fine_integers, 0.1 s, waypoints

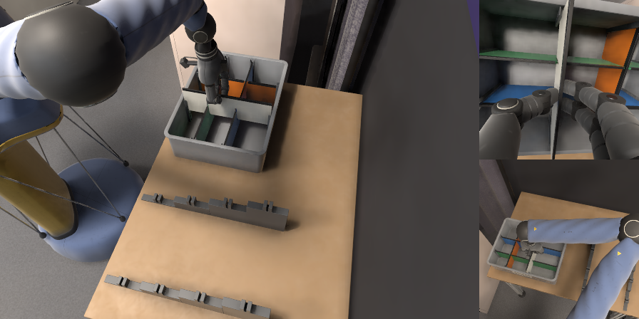R 627 -356 154, 12 3 -99, 62 77 10, 0, tips 0 -10 176, 15 10 178, -15 10 178. Base. Camera 362 -1062 928, 23 50 -83, 89 -45 -2
62749,-35590,15379,10155,28572,1031,0,0,-1026,17592,1517,1040,17756,-1517,953,17834,0,0,0

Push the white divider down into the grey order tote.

62774,-35565,13630,10211,29037,1422,98,0,983,16587,1517,-743,16876,-1517,-1040,16840,-12,-6,1
